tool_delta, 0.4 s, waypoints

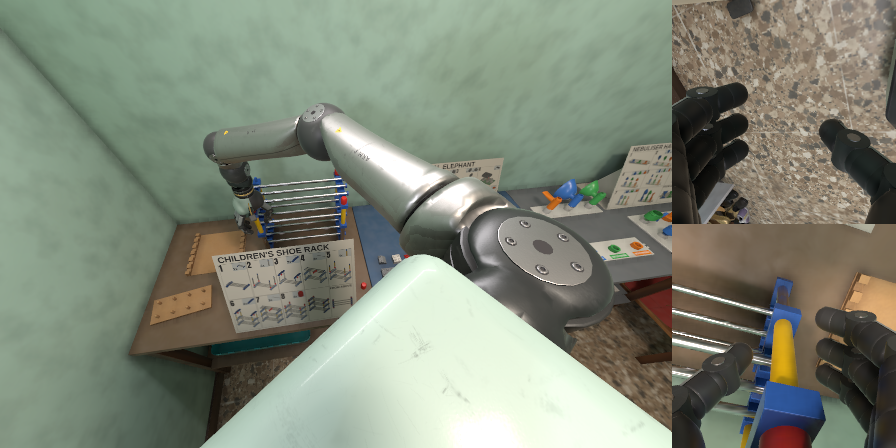R -276 619 494, -1 100 0, -88 -1 -48, 44, tips 0 -31 145, 23 30 147, 0 30 146, -23 30 146. L -74 1091 -469, 2 91 -41, 25 39 89, 50, tips 0 34 145, 23 -33 147, 0 -33 147, -23 -33 147. Base. Head -41 52. Camera 1615, 0 78 62, 100 0 0

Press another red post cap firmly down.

R501500513500500500499t500500500i500500500m500500500r500500500 L499500501499499500501t500500500i500500500m500500500r500500500 B500500500 E500500
